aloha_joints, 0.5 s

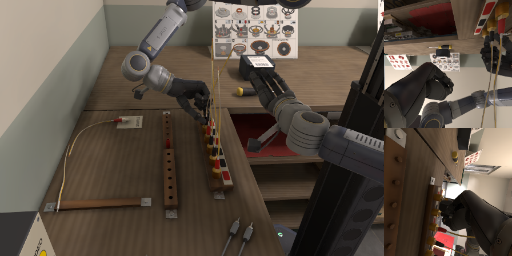R joints 31 81 -120 73 -47 102 -21, 311 -135 64, -50 61 -62, -77 -63 0, 1, tips 14 34 124, 16 56 125, 6 43 72, -10 40 64, -21 39 58. L joints -48 -33 3 124 88 -46 130, 198 -105 196, 34 -82 46, 48 57 66, 0, tips 15 -41 123, 22 -51 126, 4 -50 125, -12 -51 122, -27 -53 109. Torso joints 628. Base. Camera 466 542 493, -14 -82 -56, -99 15 3
[-0.830, -0.575, 0.050, 2.172, 1.531, -0.806, 2.264, 0.00, 0.015, -0.041, 0.123, 0.022, -0.051, 0.126, 0.004, -0.050, 0.125, -0.012, -0.051, 0.122, -0.027, -0.053, 0.109, 0.539, 1.408, -2.088, 1.280, -0.816, 1.775, -0.362, 0.01, 0.014, 0.034, 0.124, 0.016, 0.056, 0.125, 0.006, 0.043, 0.072, -0.010, 0.040, 0.064, -0.021, 0.039, 0.058, 0.628, 0.000, 0.000, 0.000]

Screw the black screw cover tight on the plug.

[-0.830, -0.573, 0.052, 2.174, 1.529, -0.806, 2.268, 0.00, 0.015, -0.044, 0.123, 0.021, -0.048, 0.125, 0.005, -0.049, 0.124, -0.012, -0.051, 0.122, -0.027, -0.053, 0.109, 1.206, 1.392, -2.175, 1.736, -0.669, 1.110, 0.039, 0.00, 0.016, 0.044, 0.121, 0.017, 0.048, 0.123, 0.006, 0.043, 0.066, -0.010, 0.040, 0.058, -0.020, 0.040, 0.054, 0.627, 0.000, 0.000, 0.000]
